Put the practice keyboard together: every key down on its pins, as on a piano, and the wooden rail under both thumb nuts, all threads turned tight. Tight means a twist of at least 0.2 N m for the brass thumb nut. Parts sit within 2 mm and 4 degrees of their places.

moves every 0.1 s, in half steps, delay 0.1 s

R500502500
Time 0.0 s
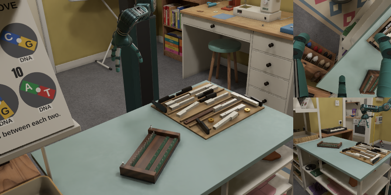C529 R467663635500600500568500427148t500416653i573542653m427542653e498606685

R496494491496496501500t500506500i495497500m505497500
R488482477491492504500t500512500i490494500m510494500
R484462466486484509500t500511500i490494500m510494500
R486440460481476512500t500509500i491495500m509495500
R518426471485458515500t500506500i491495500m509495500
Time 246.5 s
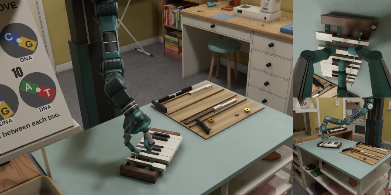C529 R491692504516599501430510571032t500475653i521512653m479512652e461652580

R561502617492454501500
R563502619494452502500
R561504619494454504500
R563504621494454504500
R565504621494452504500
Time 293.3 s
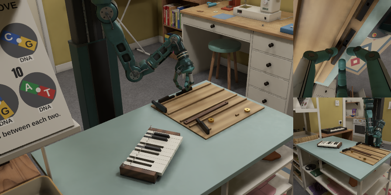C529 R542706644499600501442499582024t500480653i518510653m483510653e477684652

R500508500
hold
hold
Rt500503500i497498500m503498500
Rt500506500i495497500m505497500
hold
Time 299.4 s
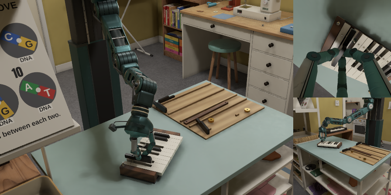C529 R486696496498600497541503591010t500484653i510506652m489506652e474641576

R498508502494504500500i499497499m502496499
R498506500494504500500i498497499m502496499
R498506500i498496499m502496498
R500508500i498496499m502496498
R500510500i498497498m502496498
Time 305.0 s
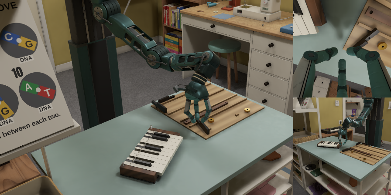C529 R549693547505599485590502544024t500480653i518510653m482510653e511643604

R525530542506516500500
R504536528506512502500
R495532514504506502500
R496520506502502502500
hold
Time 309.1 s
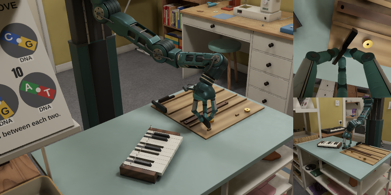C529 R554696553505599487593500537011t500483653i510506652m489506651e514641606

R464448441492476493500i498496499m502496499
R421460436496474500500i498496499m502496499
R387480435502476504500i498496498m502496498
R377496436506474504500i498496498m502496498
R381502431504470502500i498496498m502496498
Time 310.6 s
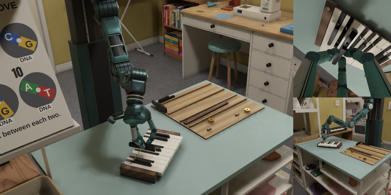C529 R488692502519598488542503591011t500483653i510506652m489506651e468656585

R496538496i498496499m501496499
R502524500i498496499m501496499
R498512500i498496499m502496499
R498502500t500507497i498496498m502496499
Ri498496498m502496499
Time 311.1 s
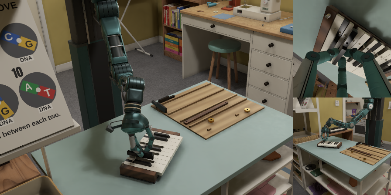C529 R487697501519597488541503591011t500483653i510506653m489506652e468658586

Ri498496498m502496499
Ri498496498m502496498
R502502500i498496498m502496498
Ri498496498m502496498
R502502500i498496499m501496499
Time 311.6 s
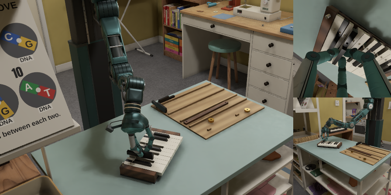C529 R487697501519597488541503591011t500483653i510506652m489506652e468658586

Ri498496499m501496499
R504502502i498496499m501496499
Ri498496498m502496498
Ri498496498m502496498
R500504500498504498500i498496498m502496499
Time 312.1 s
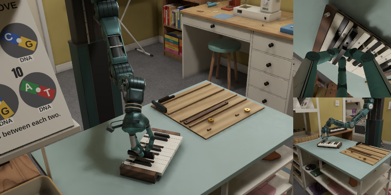C529 R488697501519597488541503591011t500483653i510506652m489506652e468658586

R500504500498506498500i498496498m501496499
R500506500498508498500i498496498m501496499
R500506500i498496498m502496498
R500508502i498496498m502496498
R500508502i498496499m502496499
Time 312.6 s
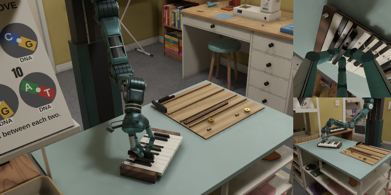C529 R488698501520597486545504589011t500483653i510506652m489506652e468659587

R500510500i498496499m501496499
R500510500i498496499m501496499
R500510500i498496498m502496498
R500510500i498496498m502496498
R500512500i498496498m502496498
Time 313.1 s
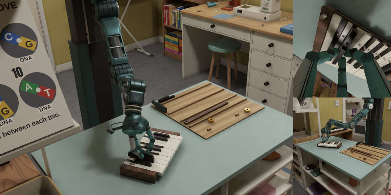C529 R488700501520597486545504589011t500483653i510506652m489506652e468659587

R500510500i498496499m501496499
Ri498496499m501496499
Ri498496499m501496499
Ri498496498m501496499
Ri498496498m501496499
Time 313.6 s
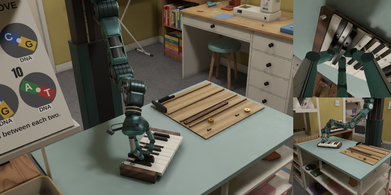C529 R488700501520597486545504589011t500483653i510506652m489506652e468659587

R502506500500502500500i498496498m501496499
R500506500500504500500i499496499m501496499
Ri499496499m501496499
Ri499496499m501496499
R502504500i498496499m502496499
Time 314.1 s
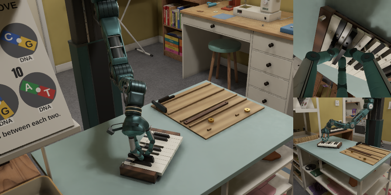C529 R488701501519597485547504588011t500483653i510506652m489506652e468659588

Ri498496498m502496498
Ri498496498m502496498
R500500498500502500500i498496498m501496498
Ri498496498m501496499
Ri498496498m501496499
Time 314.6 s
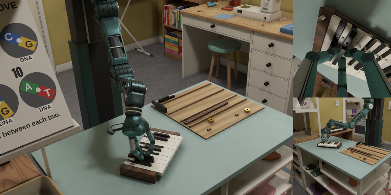C529 R488701501519597485548504588011t500483653i510506652m489506651e468659587

Ri498496498m501496499
Ri498496499m501496499
Ri498496499m501496499
Ri498496499m501496499
Ri498496498m501496499
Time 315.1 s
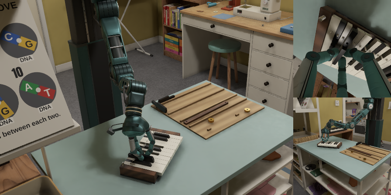C529 R488701501519597485548504588011t500483653i510506652m489506652e468659587

Ri498496498m501496499
Ri498496498m501496499
Ri498496499m501496499
Ri498496499m501496499
R498502500i498496499m501496499
R496502500i498496498m502496498
Ri498496498m502496498
Ri498496498m501496499
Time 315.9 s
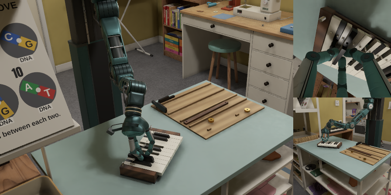C529 R487701501519597485548504588011t500483653i510506652m489506652e468659587

Ri498496498m501496499
Rt500506498i499497499m501497499
Rt500502499i500499499m500499499
Rt500499500i501500500m499500500
Rt500499500i501501500m499501500
Rt500498500i502501500m498501500
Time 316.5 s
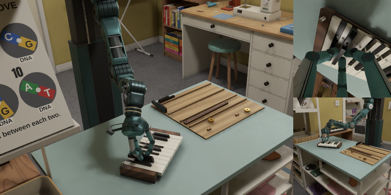C529 R487701501519597485548504588013t500482653i511506652m488507652e468659587

Rt500498500i503502500m497502500
Rt500496499i504502500m496502500
Rt500495500
Rt500495500
Rt500495501
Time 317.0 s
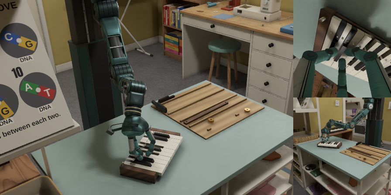C529 R487701501519597485548504588021t500479652i515509652m484509652e468659587

Rt500495501
R498500498
R498496498t500495502
R498488498
R500482498t500496502
Rt500500501i502501500
R502496500t500504499
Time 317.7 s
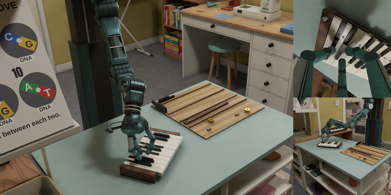C529 R487698501519597485548504588024t500474654i515509652m484509652e468658587

R504502502t500505499m499501501
Rt500504499
R502502500
R500494500e500492500
R500482500e500480500
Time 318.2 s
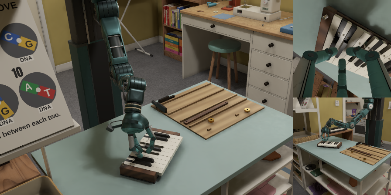C529 R487697501519597485548504588023t500480653i517510652m483510652e468658587

R500468500e500466500
R500456500e500456498
R500446500e500452496
R500450500e500454498
R500456500e500456498
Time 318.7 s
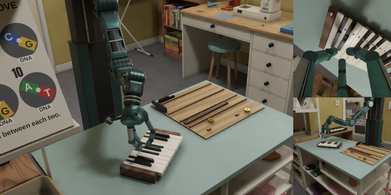C529 R487686501519597485548504588023t500480653i517510652m483510652e468648586

R500460500e500458500
R500462500e500458500
R500462500e500458500
R500462500e500458500
R500462500e500458500
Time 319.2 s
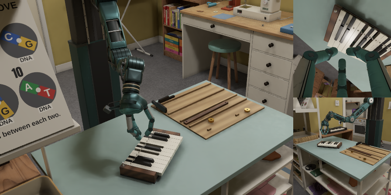C529 R487676501519597485548504588023t500480653i517510652m483510652e468637586

R500462500e500456500
R500460500e500456500
R500460500e500456500
R498464500e498456500
R498474500e498460502
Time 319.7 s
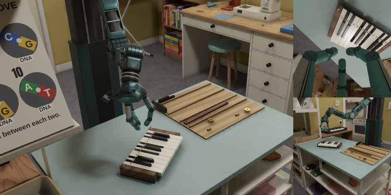C529 R487665501519597485548504588023t500480653i517510652m483510652e468626587

R500488500
hold
hold
hold
hold
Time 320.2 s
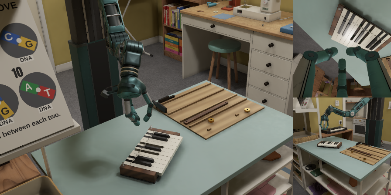C529 R487662501519597485548504588023t500480653i517510652m483510652e468623587

R503500518i501501500m499501500
R507502537502498502500t500498500i503502500m497502500
R515504561504498504500
R522500580504498504500i502501500m498501500
R526502602504496506500
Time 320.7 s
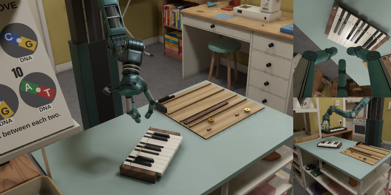C529 R489662509518597487547504588028t500478653i519511652m481511652e469630594

R529502617506496506500t500502500i498499500m502499500
R530502625507496509500t500504498i496498498m504497498
R530502629507496509500t500501500i498499500m502499500
R530504629508496507500
R528504629508498507500t500499501
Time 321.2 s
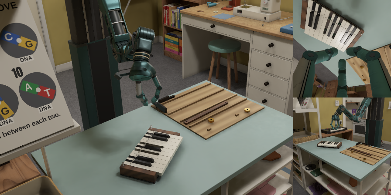C529 R496662540512599490544503590023t500480652i517510652m483510652e471642613

R530506629507498509500
R532510631507496509500
R534518629508494507500
R538526625504494506500
R545536622500492504500
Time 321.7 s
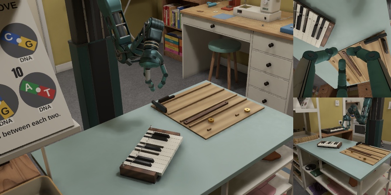C529 R504664573506600495541502591024t500480653i517510652m483510652e471649631

R551546618498488502500
R550556612500488500500
R548564608502490500500
R544568604504490498500
R537570597506492498500
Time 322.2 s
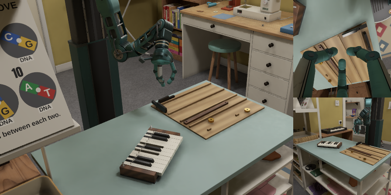C529 R516677602505600494532504594024t500480653i517510652m483510652e464652645

R520570582510498503500
R501570564513504507500
R484564545513510509500
R476556528509510511500
R479546514507508509500
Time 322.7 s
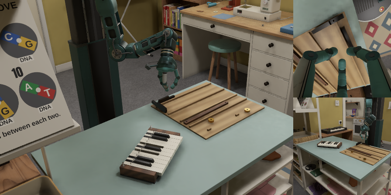C529 R517694619500600501534498594024t500480653i517510652m483510652e460653648

R487536507506506506500
R494520504
hold
hold
hold
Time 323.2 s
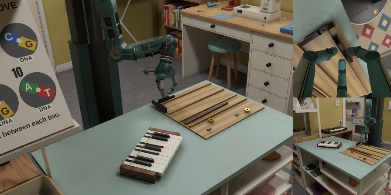C529 R515699621497600505538497593024t500480653i517510652m483510652e460653648

R502520498
R504534498
R502536498
R502526498
R500518500
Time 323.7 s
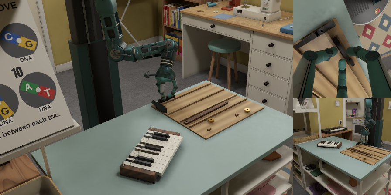C529 R515705620496600505538497593024t500480653i517510652m483510652e460653648

R500514500
R498510500
hold
R500504500
Rt500503500i498499500m502499500
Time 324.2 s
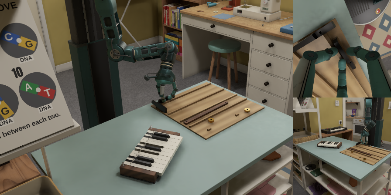C529 R515707620497600505538497593024t500480653i517510652m483510652e459653648

Rt500505500i496498500m504498500
Rt500505500m504497500
Rt500505500i496498500m504497500
Rt500505500i498499500m505497500
Rt500506500i500500499m505497500
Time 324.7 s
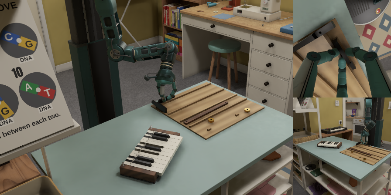C529 R515707620497600504538497593014t500486653i515509653m487508653e459653648

R502502500t500501499i500500499m505497499
Rm506497499
Rm506497499
Rm501499499
Rt500504499i494497498m504497497
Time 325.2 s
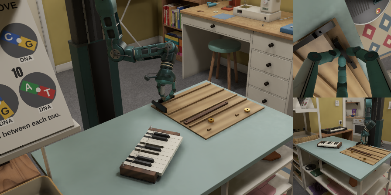C529 R515707620497600504538497593011t500487652i517510653m492505653e459653648

Rt500505498i493496497m505497496
hold
hold
hold
hold
R500498500
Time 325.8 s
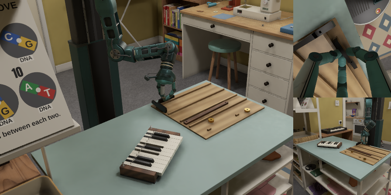C529 R515707620497600504538497593008t500490651i516509653m493504652e459653648

R500492500
R500484500
R500476500
R500468500500500498500
R504460496498500498500
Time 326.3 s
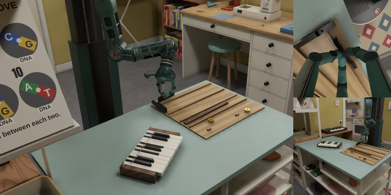C529 R515702620497600504538497593008t500490651i516509653m493504652e460653648

R517450483495498492500
R537444465489498485500
R545444433483514481500
R543452405482536479500
R533470382484556475500
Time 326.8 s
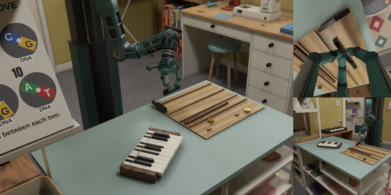C529 R524688608510599494547501588008t500490651i516509653m493504652e466652645

R524486371486568475500
R518496369490574471500
R514500371492578467500
R509504382497578466500
R508506392499576464500
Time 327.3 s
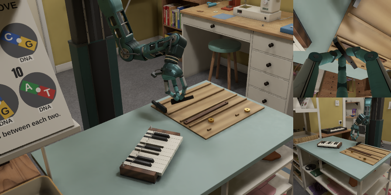C529 R529686575525593475590487543008t500490651i516509653m493504652e477648632

R506506402503574460500
R507506412505574458500
R504504426509574461500
R499504434511574463500
R494504441515576463500
